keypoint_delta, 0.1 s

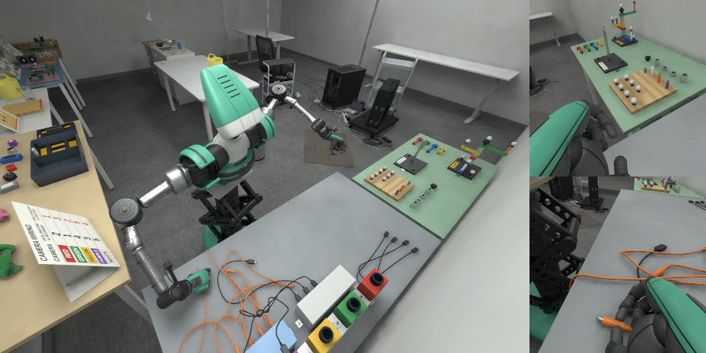R -260 972 421, -22 86 46, 89 0 45, 0, tips 18 35 106, 19 55 108, 7 45 63, -10 43 56, -22 42 51. L 446 758 1023, 23 88 -43, -89 0 -46, 14, tips 17 -27 107, 17 -68 108, 6 -43 74, -10 -40 66, -21 -39 59. Base. Camera 1748, 2 68 74, 100 -2 0

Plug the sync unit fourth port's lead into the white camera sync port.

R500497500504501502496501498t501508497i502492496m500500500r500501500l500500500 L500500500504500502496500497t500500500i500500500m500500500r500500500l500500500 B500500500
